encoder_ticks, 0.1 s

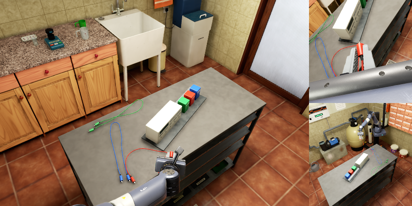R joints 51 39 73 -117 -36 -82, 562 -429 1110, 81 -16 -56, -20 -98 -1, 14. Torso joints 535. Base. Camera 26 -310 1929, 72 -6 -69, -5 -100 2
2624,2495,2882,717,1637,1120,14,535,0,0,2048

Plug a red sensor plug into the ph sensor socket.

2625,2496,2880,717,1636,1120,0,535,3,-8,2050
